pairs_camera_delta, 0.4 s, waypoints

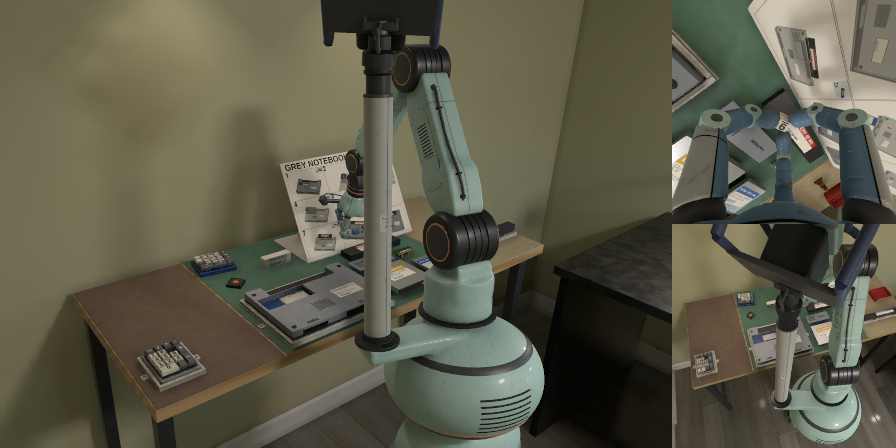R 36 27 1676, -15 77 62, 39 -53 75, 16, tips 0 -15 132, 15 7 133, -15 8 133. Base. Camera 1617, 3 -92 -39

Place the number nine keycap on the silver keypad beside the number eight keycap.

position x=-85 y=+34 z=-84 rotation rx=+1.1 ry=-24.5 rz=-14.9 grip=-15 thumb thumb_x=+0 thumb_y=+1 thumb_z=-1 index index_x=-6 index_y=-1 index_z=-4 middle middle_x=+6 middle_y=-1 middle_z=-3 | base forward=+0 left=+0 turn_left=+0.0
